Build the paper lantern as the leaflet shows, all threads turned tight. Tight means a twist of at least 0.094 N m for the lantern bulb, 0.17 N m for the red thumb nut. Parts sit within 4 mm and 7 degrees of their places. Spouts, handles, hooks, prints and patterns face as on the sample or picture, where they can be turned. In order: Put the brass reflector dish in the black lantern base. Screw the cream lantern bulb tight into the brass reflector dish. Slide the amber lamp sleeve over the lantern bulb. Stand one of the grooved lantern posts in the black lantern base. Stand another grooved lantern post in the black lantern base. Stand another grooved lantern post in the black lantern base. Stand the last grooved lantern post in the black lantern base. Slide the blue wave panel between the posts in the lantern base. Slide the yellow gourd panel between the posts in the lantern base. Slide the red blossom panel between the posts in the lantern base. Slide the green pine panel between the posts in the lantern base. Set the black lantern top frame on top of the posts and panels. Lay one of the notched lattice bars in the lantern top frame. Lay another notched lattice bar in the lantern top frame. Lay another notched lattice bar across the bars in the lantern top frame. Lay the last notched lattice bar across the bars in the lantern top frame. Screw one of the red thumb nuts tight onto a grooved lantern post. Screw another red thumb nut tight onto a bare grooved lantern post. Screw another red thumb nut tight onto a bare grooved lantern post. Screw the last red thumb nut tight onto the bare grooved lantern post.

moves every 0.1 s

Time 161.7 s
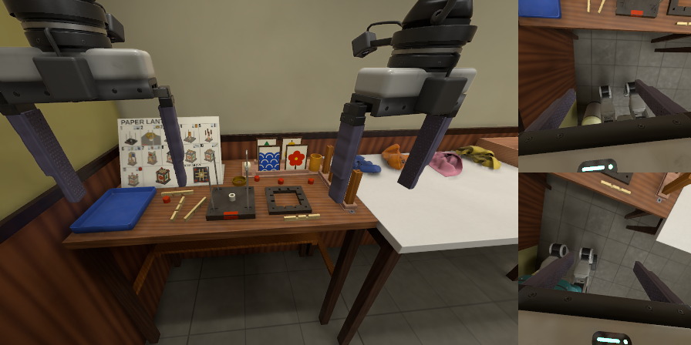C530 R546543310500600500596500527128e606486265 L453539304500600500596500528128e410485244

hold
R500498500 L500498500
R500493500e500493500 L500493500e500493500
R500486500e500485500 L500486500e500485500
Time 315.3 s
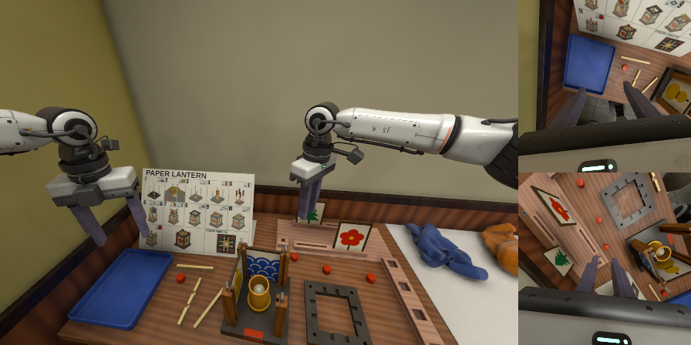C530 R536591348500600499429499430028e596525303 L420588324500600500596500528080e394509254

R548510510501476500500
R548512508501477499500
R547513506500478499500
R547514505500478500500
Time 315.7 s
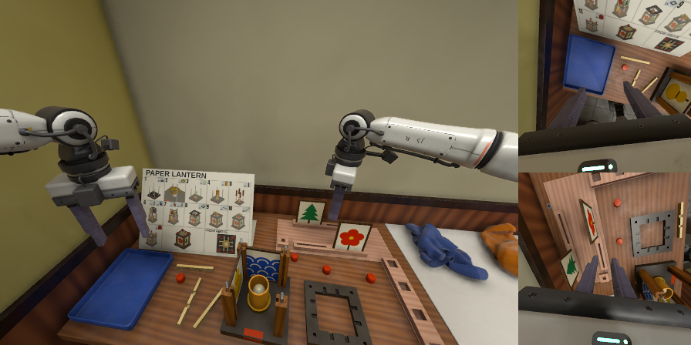C530 R558596352500600500458500409028e608530296 L420588324500600500596500528080e394509254

R547514505500478500500
R540511504500481499500
R530508503500485499500e510501490
R516505502500492499500
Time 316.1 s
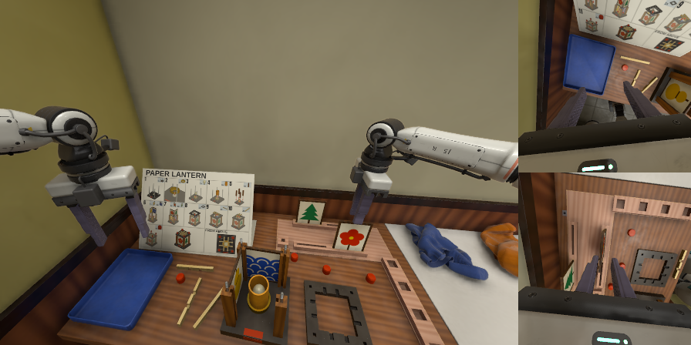C530 R575601354500600500486500401028e615533290 L420588324500600500596500528080e394509254

R505501501
hold
R500500500500500500500
hold
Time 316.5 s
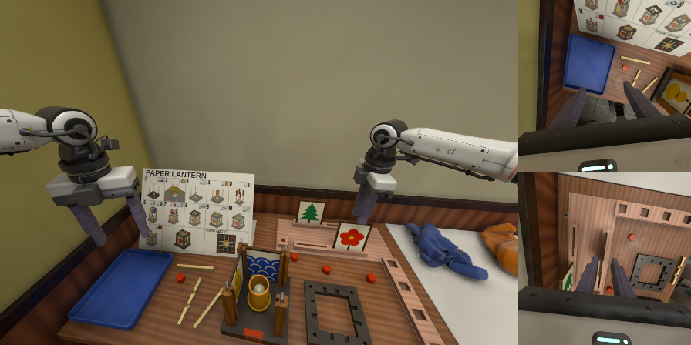C530 R577601354500600500488500401028e615533290 L420588324500600500596500528080e395509254

R500502500
R499509500
R499517500
R500521499
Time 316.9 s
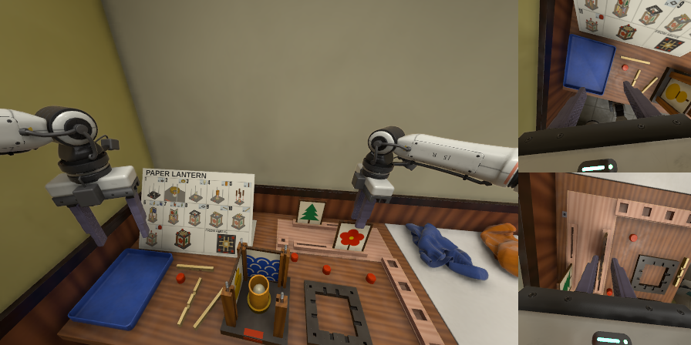C530 R577606354500600500487500401028e615534290 L420588324500600500596500528080e395509254

R500521499
R500520500
R500518500
R500510500
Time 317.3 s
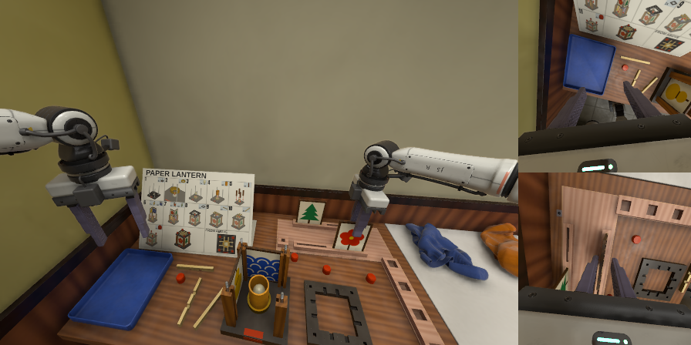C530 R577615354500600499487499401028e615537290 L420588324500600500596500528080e395509254

R500503500
hold
R500500500500500500495
hold
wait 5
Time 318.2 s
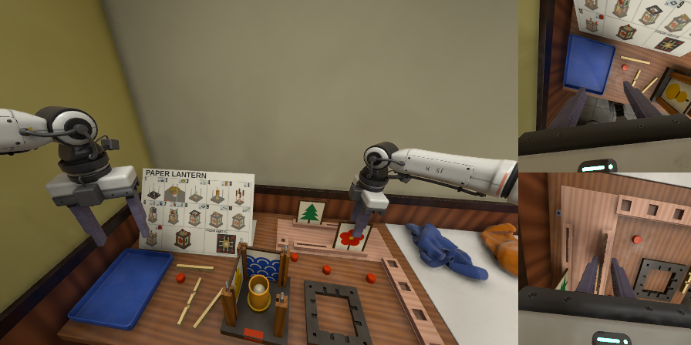C530 R577615354500600500487500401023e615537291 L420588324500600500596500528080e395509254

R500500500500500500495
hold
R500500500500500500495
hold
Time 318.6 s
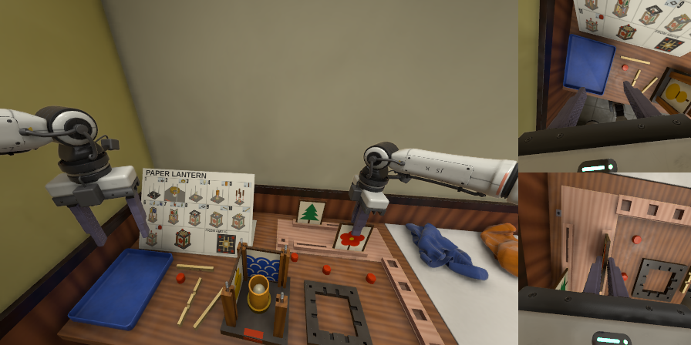C530 R577615354500600500487500401013e615537291 L420588324500600500596500528080e395509254

R500500500500500500496
hold
R500500500500500500497
hold
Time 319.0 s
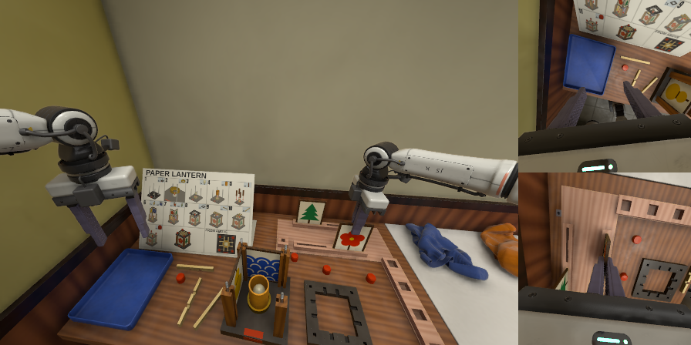C530 R577615354500600500487500401005e615537291 L420588324500600500596500528080e395509254

hold
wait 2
R500489500500500500505
R499477499
R494472494
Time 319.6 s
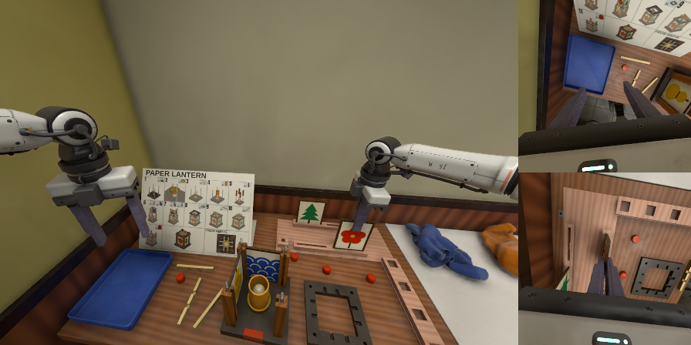C530 R576610354500600500487500401004e615536290 L420588324500600500596500528080e394509254

R488473486
R481472478
R475471471500501500500
R473472468e503489495
